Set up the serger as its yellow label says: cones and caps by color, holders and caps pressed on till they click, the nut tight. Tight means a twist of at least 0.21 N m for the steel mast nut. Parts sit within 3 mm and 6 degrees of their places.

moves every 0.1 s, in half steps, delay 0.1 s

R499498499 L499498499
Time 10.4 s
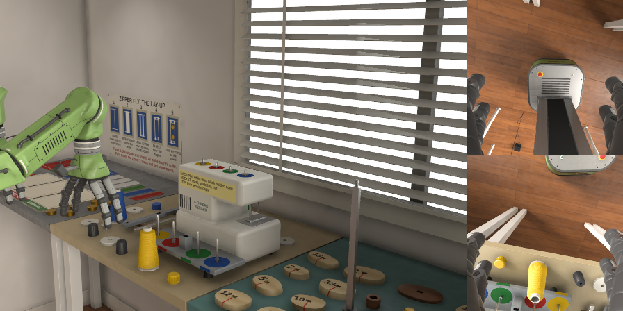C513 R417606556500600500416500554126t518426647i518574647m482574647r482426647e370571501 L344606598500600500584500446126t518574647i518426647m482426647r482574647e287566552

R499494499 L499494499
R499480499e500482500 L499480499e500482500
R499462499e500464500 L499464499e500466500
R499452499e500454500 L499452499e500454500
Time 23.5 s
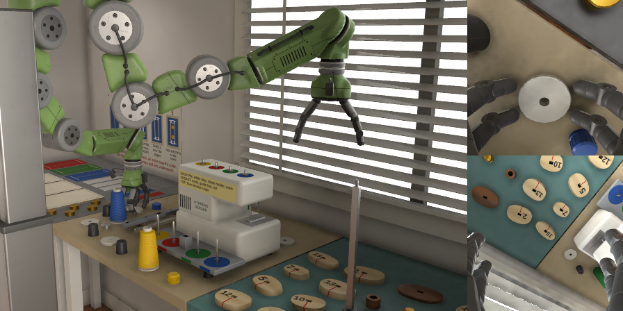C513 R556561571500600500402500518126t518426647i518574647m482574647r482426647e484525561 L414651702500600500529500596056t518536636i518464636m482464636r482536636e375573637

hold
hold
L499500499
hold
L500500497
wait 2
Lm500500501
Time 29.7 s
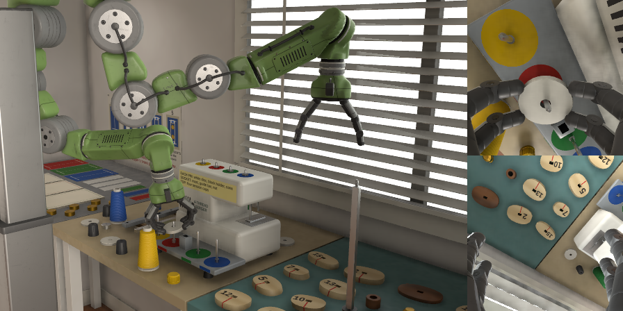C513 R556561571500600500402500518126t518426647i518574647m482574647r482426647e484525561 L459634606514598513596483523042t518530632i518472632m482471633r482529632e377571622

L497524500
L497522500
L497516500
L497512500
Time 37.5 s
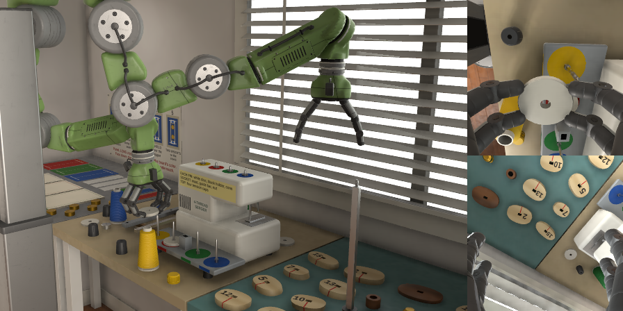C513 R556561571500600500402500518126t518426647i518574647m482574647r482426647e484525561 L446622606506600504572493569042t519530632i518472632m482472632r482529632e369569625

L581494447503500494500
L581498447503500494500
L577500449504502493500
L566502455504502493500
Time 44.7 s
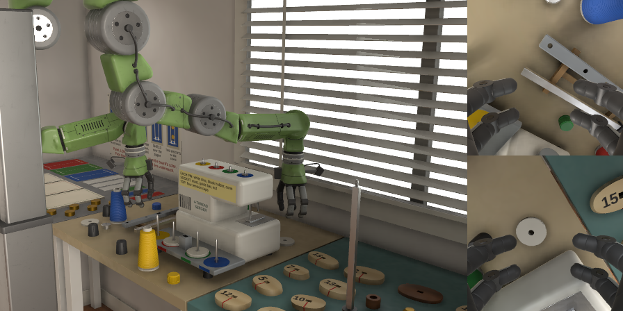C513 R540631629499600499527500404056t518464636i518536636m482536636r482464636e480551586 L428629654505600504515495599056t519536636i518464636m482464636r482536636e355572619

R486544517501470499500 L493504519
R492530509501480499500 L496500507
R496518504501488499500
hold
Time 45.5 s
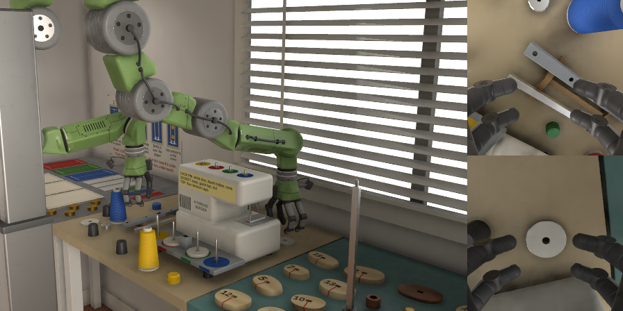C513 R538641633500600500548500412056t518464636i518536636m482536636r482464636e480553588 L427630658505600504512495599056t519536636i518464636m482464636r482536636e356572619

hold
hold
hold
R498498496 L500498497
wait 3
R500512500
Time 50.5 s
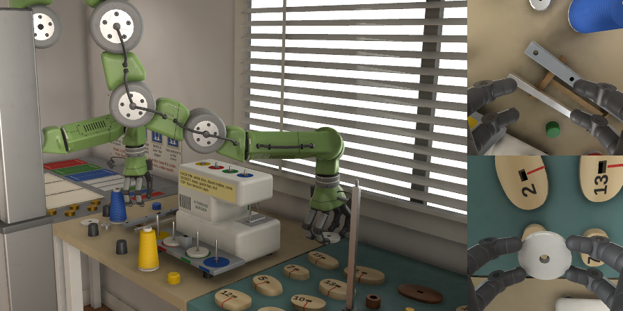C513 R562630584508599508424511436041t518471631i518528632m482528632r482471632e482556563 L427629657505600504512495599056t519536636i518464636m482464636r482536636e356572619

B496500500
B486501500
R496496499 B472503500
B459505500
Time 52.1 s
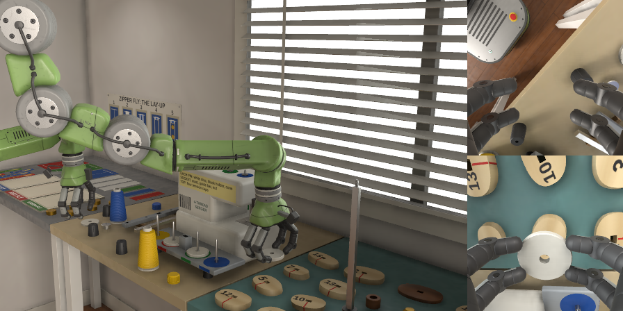C513 R524630555508599508424511436041t518471631i518528632m482528632r482471632e443556534 L389630629504600504512495599056t519536636i518464636m482464636r482536636e318572590

hold
hold
hold
hold
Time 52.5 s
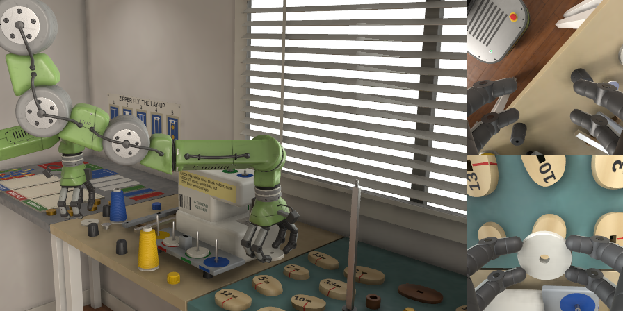C513 R523630554508599508424512436041t518471631i518528632m482528632r482471632e443556534 L388629628505600505512495599056t519536636i518464636m482464636r482536636e317572589

hold
R489496506500504500500
R473490510501508499500
R456484514504514498500
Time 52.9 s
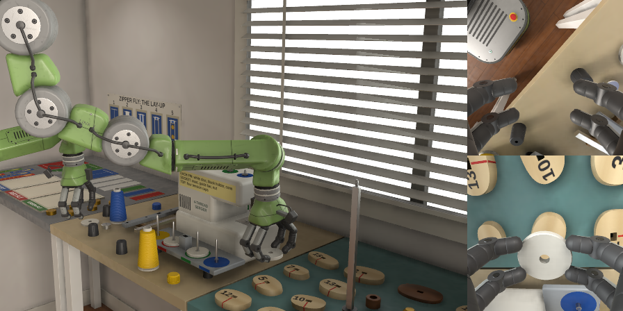C513 R521629556508599508423512438041t518471631i518528632m482528632r482471632e440557534 L389630628504600504512495599056t519536636i518464636m482464636r482536636e317572589

R445480520504518498500
R434478528506522500500
R426476534506526500500
R422476538506528500500
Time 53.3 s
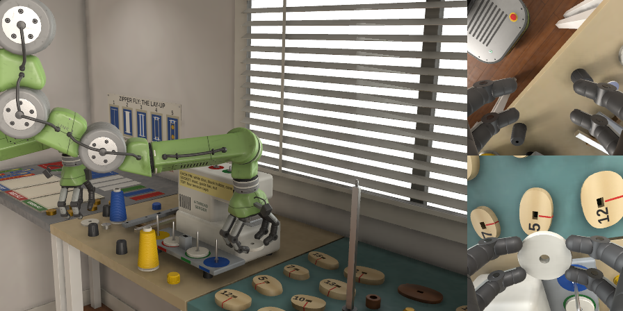C513 R507625561511599511414515452041t518471631i518528632m482528632r482471632e426561533 L388629628505600505512495599056t519536636i518464636m482464636r482536636e317572589

R423480540507528501500
R434486540507526501500
R447492535507522501500
R462502530504516501500
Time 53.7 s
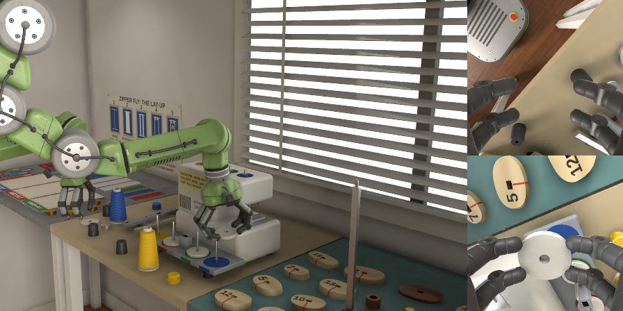C513 R493621570514598513406517471041t518471631i518528632m482528632r482471632e414564531 L388630628504600504512495599056t519536636i518464636m482464636r482536636e317572589

R475512523504512501500
R486514514503508500500
R492512509501506501500
hold
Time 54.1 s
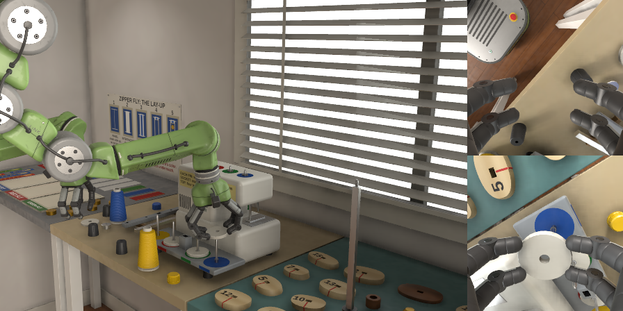C513 R490624574514598513404517478041t518471631i518528632m482528632r482471632e412565531 L388630628505600504512495599056t519536636i518464636m482464636r482536636e317572589

hold
R499498499
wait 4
R499500499
hold
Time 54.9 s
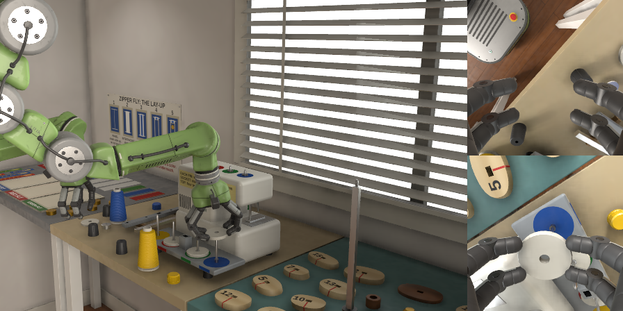C513 R490625574514598513404517478041t518471631i518528632m482528632r482471632e412565531 L388630628505600504512495599056t519536636i518464636m482464636r482536636e317572589

hold
R499498499
hold
R497500497m500495498
R497502494501500499500
R497506494
R496512496
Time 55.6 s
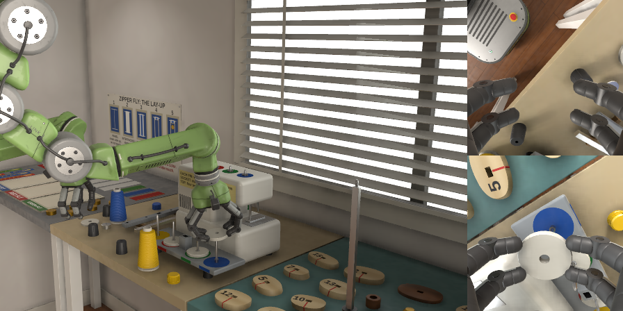C513 R490625573514598514404517478041t518471631i518528632m482528632r482471632e411566531 L388630628505600504512495599056t519536636i518464636m482464636r482536636e317572589

R497518497
R499524499
R500526500
R499524499
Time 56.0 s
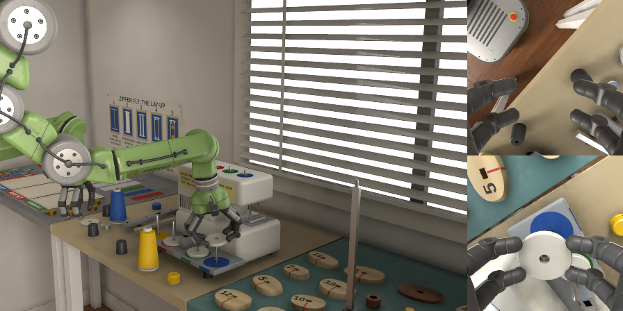C513 R490630573514598514404517478041t518471631i518528632m482528632r482471632e411567531 L388629628505600504512495599056t519536636i518464636m482464636r482536636e317572589

R499524499
R497526500
R497522500
R499522499
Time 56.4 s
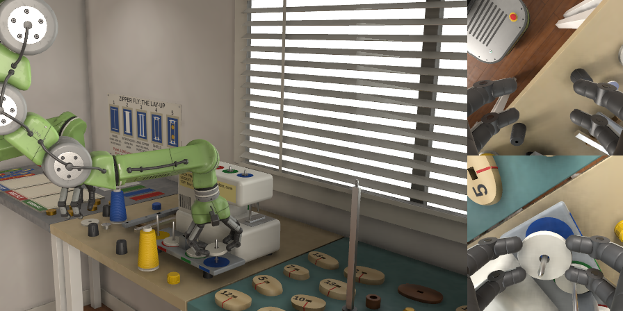C513 R490636573514598514404517478041t518471631i518528632m482528632r482471632e411568531 L388629628505600504512495599056t519536636i518464636m482464636r482536636e317572589

R499518499
R499514499
R497508500
R499504499
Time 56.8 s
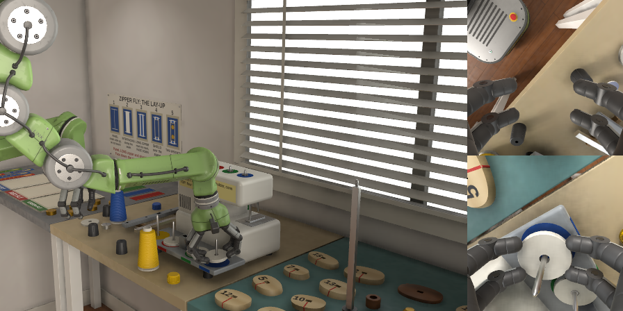C513 R490640573514598514404517478041t518471631i518528632m482528632r482471632e412569531 L388630628505600504512495599056t519536636i518464636m482464636r482536636e317572589

R499502499
hold
hold
R499496499i500497500m500496499r500504499 L497500511500502500500
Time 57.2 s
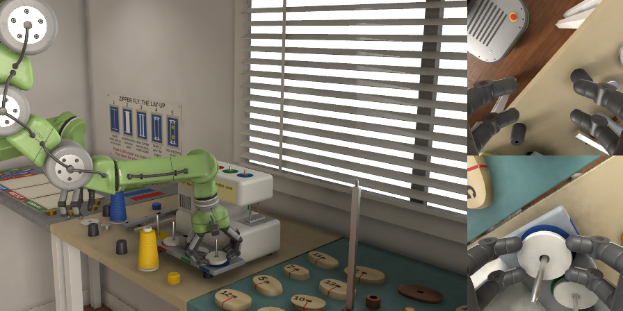C513 R490640573514598514404517478041t518471631i518528632m482528632r482471632e412569531 L388630628505600504512495599056t519536636i518464636m482464636r482536636e317572589

Rt500501500i500499500m500499500r500501500 L498502528
R499496499t500499500i500501500m500501500r500499500 L498502548499504501500
R499496499t500498500m500502500r500498500 L498504562499508504500
Rt500497500i500502500m500502500r500497500 L496506576499508504500
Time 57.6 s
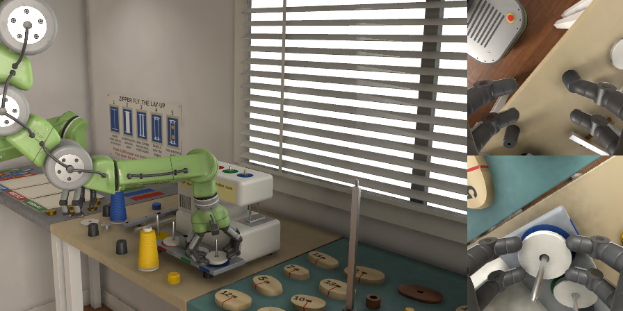C513 R490640573514598514404517478043t518470632i518529632m482529632r482471632e412569531 L388630636504600503515496599056t519536636i518464636m482464636r482536636e323572592

R499496499i500503500m500503500r500497500 L493506591499508504500
R499488499t500497502i500506503m500506503r500495503 L489508595499510504500
R499478499m500505503 L486510592500510503500
R500462497500502500500m500503502 L485516580499510501500
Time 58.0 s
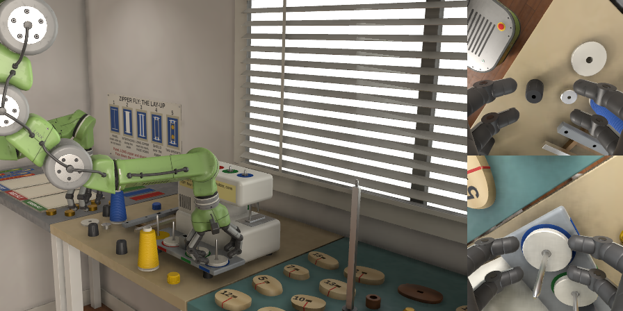C513 R490638573514598514404517478050t518467633i518533633m482533633r482466633e411569531 L387632655501600501522499598056t519536636i518464636m482464636r482536636e334572600

R504448493501506501500i500501500 L486524567500508500500
R515430484503514503500 L488528547501506501500
R529418475503526506500t500499501r500501500 L492530528501504501500
R550412471504538507500 L496524513
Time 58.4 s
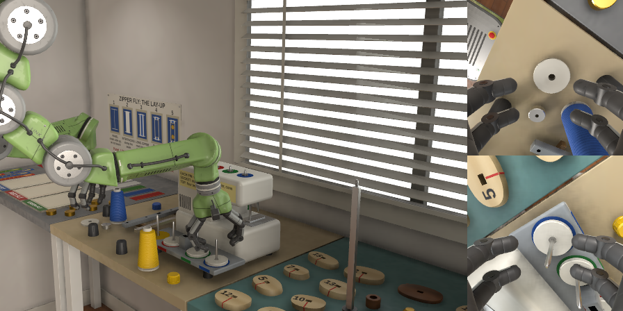C513 R492625571514598514402516486053t518466634i518535634m482535635r482465635e413565531 L384638669500600500528500596056t519536636i518464636m482464636r482536636e338573607

R567412470503546508500 L497514506
R582414476503550508500 L497506500
R586418483504552510500 L500502500
R590420487504552510500 L500500497500502500500
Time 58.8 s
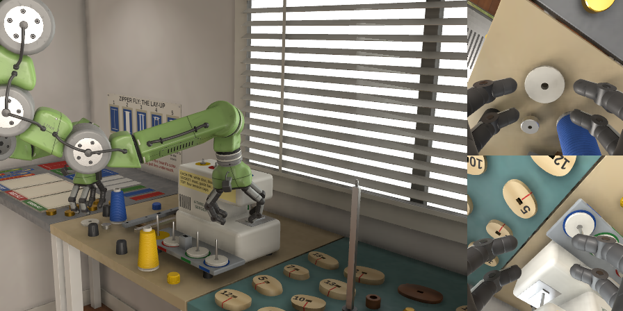C513 R508607565513598513403510521054t518465635i518535634m482535635r482465635e430557534 L384641670500600500528500596056t519536636i518464636m482464636r482536636e338573608

R590424490503552508500
R590426492503552508500 L499498499
R592424494502552507500
R592424494502552507500
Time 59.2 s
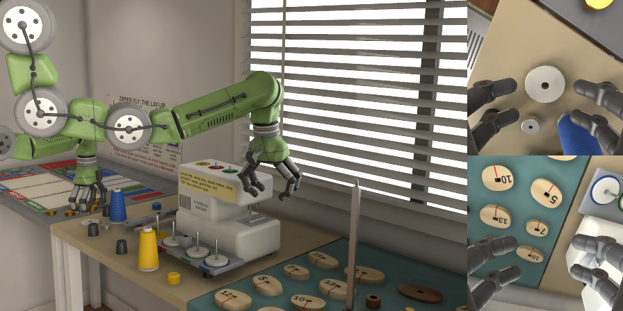C513 R528591563510599511418502557054t518465635i518535634m482535635r482465635e451543538 L384641670500600500529500596056t519536636i518464636m482464636r482536636e338573608

R590426495503550506500
R582432495502546504500
R572442497500540503500
R557452499501532501500
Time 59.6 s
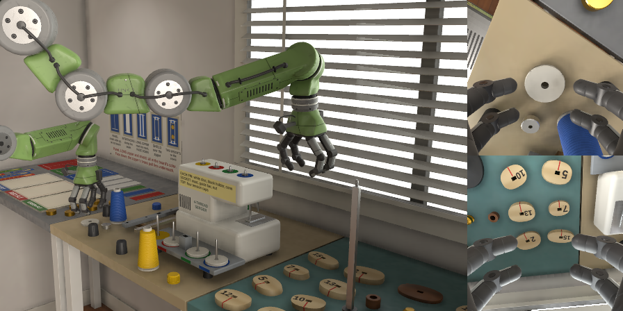C513 R547577562507599508444497583054t518465635i518535634m482535635r482465635e470525540 L384641670500600500529500596056t519536636i518464636m482464636r482536636e338573608

R542462499501524499500
R528474499501516499500
R514482500500510500500
hold
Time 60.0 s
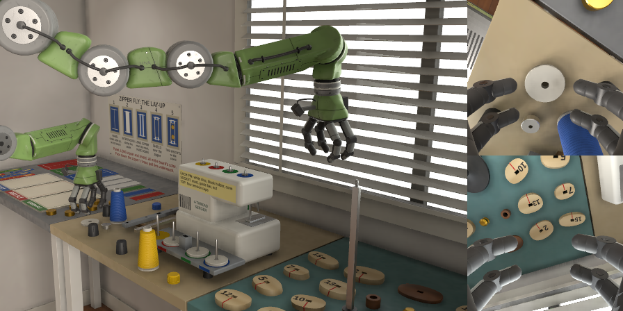C513 R556570562507599508459496591054t518465635i518535634m482535635r482465635e476514541 L384641670500600500529500596056t519536636i518464636m482464636r482536636e338573608

R497496500
R497498500
hold
hold
hold
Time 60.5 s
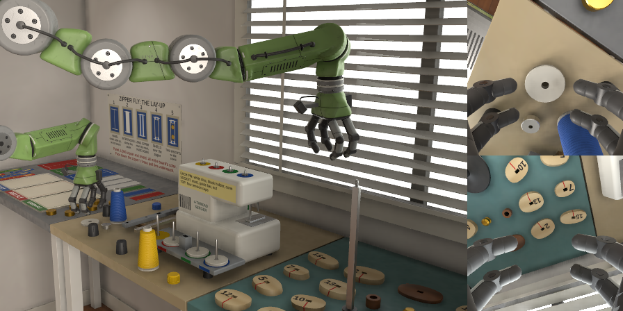C513 R557570562507599507460496591054t518465635i518535634m482535635r482465635e476514541 L384641670500600500529500596056t519536636i518464636m482464636r482536636e338573608

hold
R494496500
R492496500 L496500502
hold
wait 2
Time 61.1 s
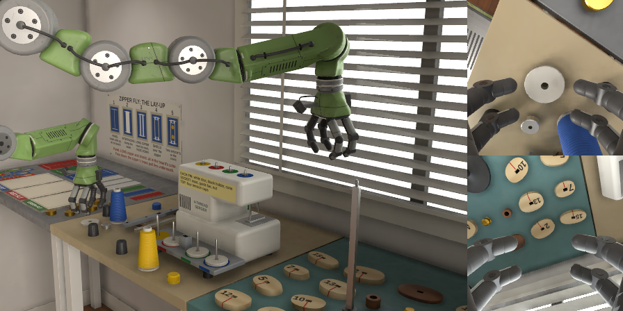C513 R556569562508599507459496591054t518465635i518535634m482535635r482465635e476514541 L384641670500600500529500596056t519536636i518464636m482464636r482536636e338573608

L497512500
L497528500501498499500
L497538500
L497540500
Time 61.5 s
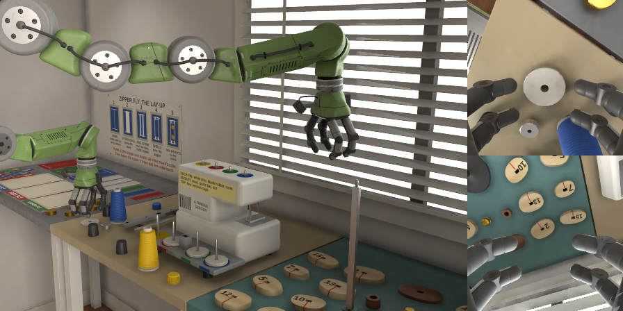C513 R556569562508599507460496591054t518465635i518535634m482535635r482465635e476514541 L384645670500600500528500596056t519536636i518464636m482464636r482536636e338574608

L497532500
L499520499
L499510499
hold
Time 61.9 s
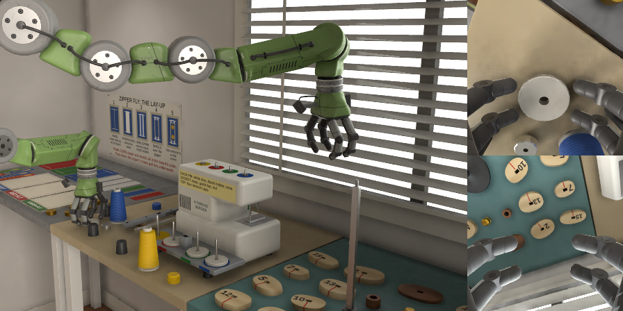C513 R556569562507599507460496591054t518465635i518535634m482535635r482465635e476514541 L384651670500600500528500596056t519536636i518464636m482464636r482536636e339575608

hold
L496504499t500498497i500503496m500503496r500497496
L496506499497502500500t500492495i500509495m500509495r500491495
L499508499t500493497i500502500m500501500r500499500
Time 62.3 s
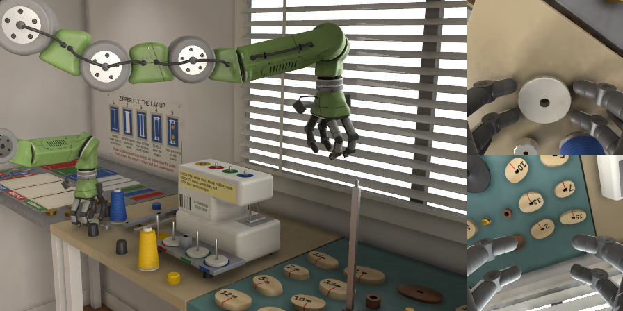C513 R556569562507599507460496591054t518465635i518535634m482535635r482465635e476514541 L384652670500600500529500596050t519533633i518467633m482467633r482533633e339575609

L500506500500500500500t500498500i500504500m500503500r500496500
L497504500t500499501i500505500m500505500r500495500
Lt500498500i500508498m500508498r500493498
L496502499t500497499
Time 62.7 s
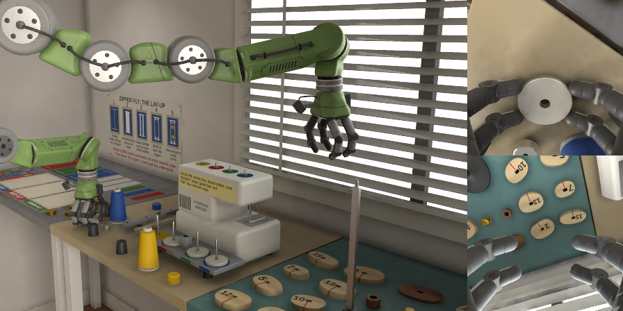C513 R556569562507599507460496591054t518465635i518535634m482535635r482465635e476514541 L384652670500600500529500596043t519530633i518471632m482471633r482530633e339575609

L496494499t500496496i500506495m500507495r500492495
L497486500m500506496
L499476501t500496497i500505496r500493496
L498466496
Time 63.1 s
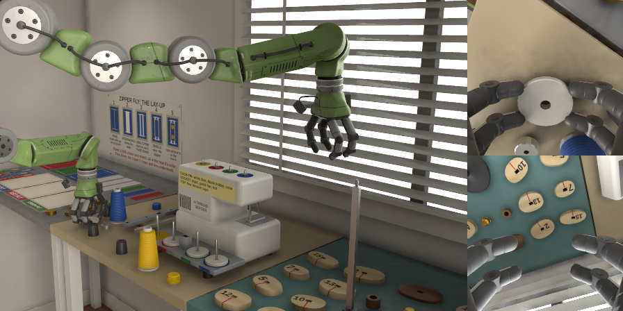C513 R556569562507599507459496591054t518465635i518535634m482535635r482465635e476514541 L384650670500600500528500596042t519529630i518472630m482471631r482529631e338575608

L498454490t500497499
L505444477501498499500
L512438462503498497500
L524440446503498494500
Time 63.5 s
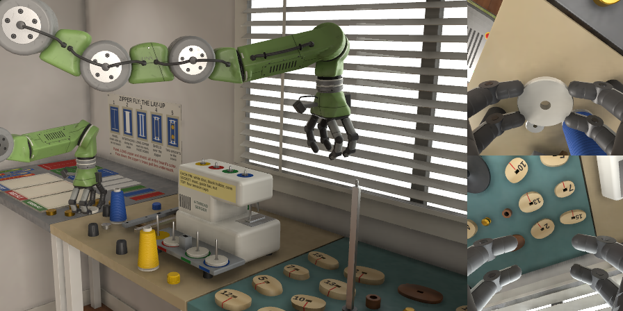C513 R556569562507599507460496591054t518465635i518535634m482535635r482465635e476514541 L385638665501600502528498596042t519529631i518472630m482471630r482529631e336573604

L538446434503498494500
L552456428503498494500
L564464431503500494500
L571470435503500494500
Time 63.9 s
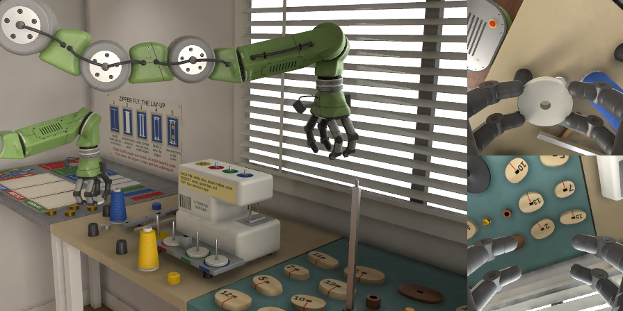C513 R556569562507599507460496591054t518465635i518535634m482535635r482465635e476514541 L397628650505600505526494596042t519529631i518472630m482471630r482529631e333572599

L577476440503500494500
L579480443503500494500
L582482443503502494500
L584484445503502494500
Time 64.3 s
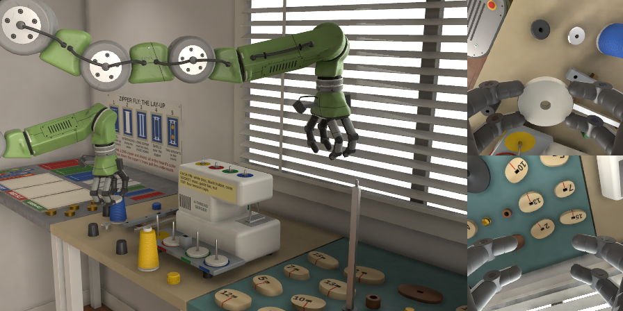C513 R556569562508599507460496591054t518465635i518535634m482535635r482465635e476514541 L414624638508599508527490596042t519529631i518472630m482471630r482529631e339572600

L584486447503500494500
L582488449503502494500
L580490452504502496500
L571496458504502496500
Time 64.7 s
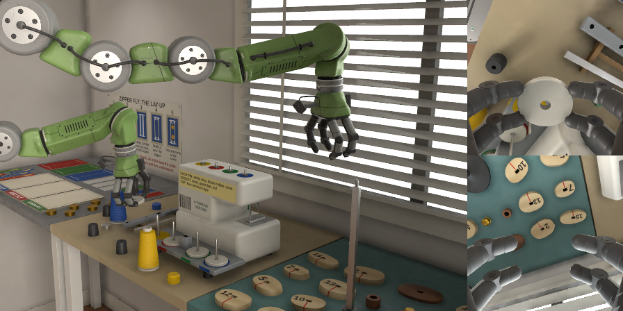C513 R556569562508599507460496591054t518465635i518535634m482535635r482465635e476514541 L433621626511599511527486595042t519529631i518472630m482471630r482529631e351571601

L561502462503500494500
L547508471
L534510480501502496500
L518510487
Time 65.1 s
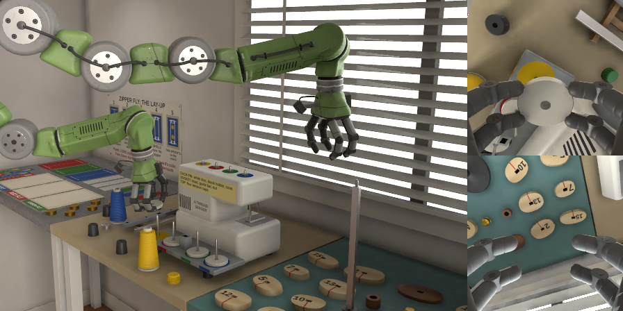C513 R557569562507599507460496591054t518465635i518535634m482535635r482465635e476515541 L445623620513598513527484595042t519529631i518472630m482471630r482529631e360569600

L510508493
L503502497
hold
hold
hold
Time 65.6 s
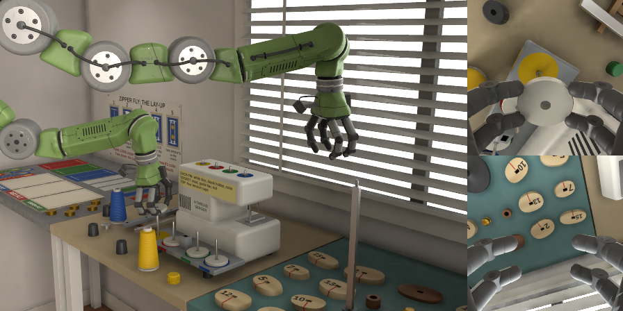C513 R556569562507599507460496591054t518465635i518535634m482535635r482465635e476515541 L446624619514598513527483595042t519529631i518472630m482471630r482529631e361569600

L497502503501500499500
L497506503i500505499
L496510502
L496514502
L497520500
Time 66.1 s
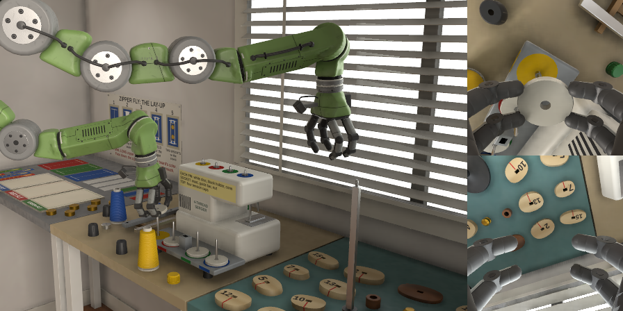C513 R556569562507599507460496591054t518465635i518535634m482535635r482465635e476514541 L446626619515598514527483595042t519529631i518472630m482471630r482529630e360570600

L497526500
L497528500
L497528500
L499528501
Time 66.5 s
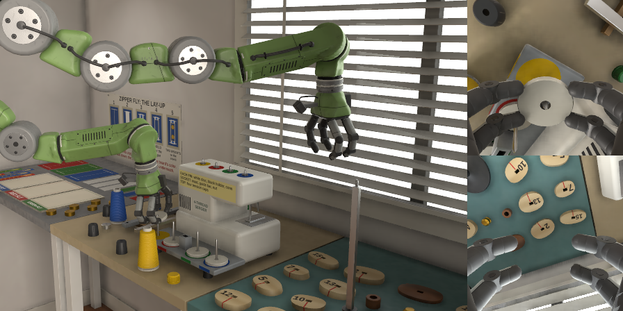C513 R556569562507599507460496591054t518465635i518535634m482535635r482465635e476515541 L446632619514598514527483595042t519529631i518472630m482471630r482529630e360571600

L497530500
L497526500
L497520500
L497514500
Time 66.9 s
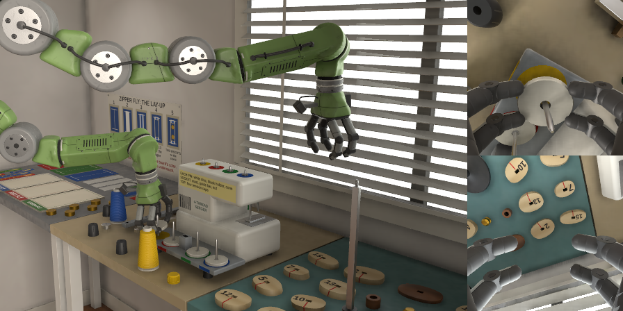C513 R556569562507599507460496591054t518465635i518535634m482535635r482465635e476515541 L446638619514598514527483595042t519529631i518472630m482471630r482529630e360572600

L496512499
L497508500
L497504500
hold
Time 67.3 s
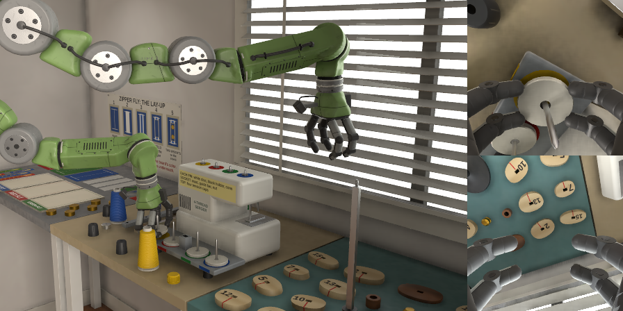C513 R556569562507599507460496591054t518465635i518535634m482535635r482465635e476515541 L446641619515598514527483595042t519529631i518472630m482471630r482529630e360572600

hold
L497498500t500498500i500503500m500503499r500496499
L499496501t500499500i500501500m500501500r500499500
Lt500501500i500499500m500499500r500501500
Lt500502500i500498500m500498500r500502500
L497496500t500503500i500497500m500498500r500502500
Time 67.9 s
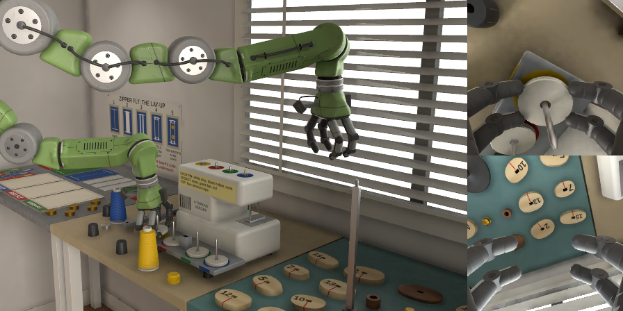C513 R556569562507599507460496591054t518465635i518535634m482535635r482465635e476514541 L446641620515598514527483595043t519530631i518471631m482470631r482530631e360572600

L497494500t500503501i500497501m500497501r500503502
L497488500t500504503i500496503m500496503r500504503
L497480500r500503503
L494470500i500498503
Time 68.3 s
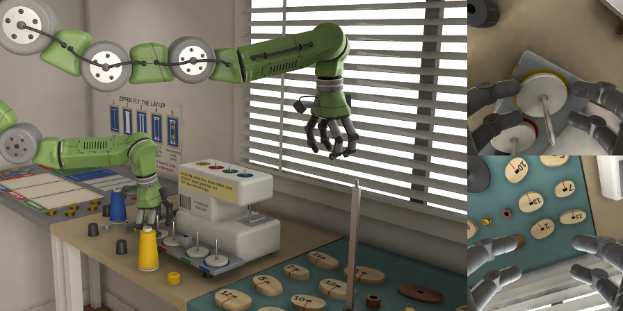C513 R556569562507599507460496591054t518465635i518535634m482535635r482465635e476514541 L446639620515598514527483595051t519534633i518467632m482467633r482534633e360572600

L490462502t500500501m500499501
L482456507500504500500
L469456515500506503500
L464462532499510504500
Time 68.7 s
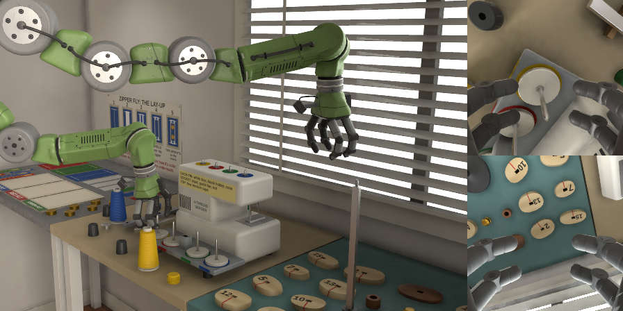C513 R557569562507599507460496591054t518465635i518535634m482535635r482465635e476514541 L444631621515598513529483594053t519535634i518465634m482465634r482535634e357571600

L463470547497516506500
L466476553499518507500
L470480552499516507500
L475486543499514507500
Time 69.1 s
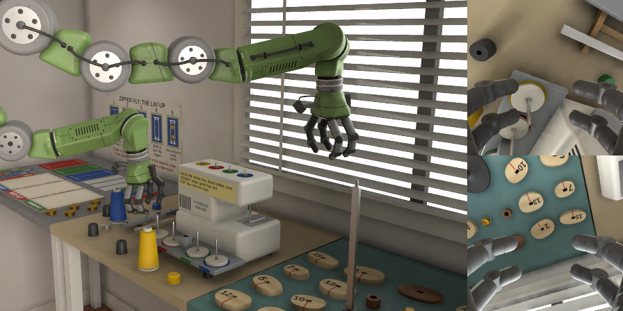C513 R556569562507599507460496591054t518465635i518535634m482535635r482465635e476514541 L436624630512599511540485590053t519535634i518465635m482465634r482535634e354570603

L482490533500510506500
L488492521500506503500
L490494513499504501500
hold
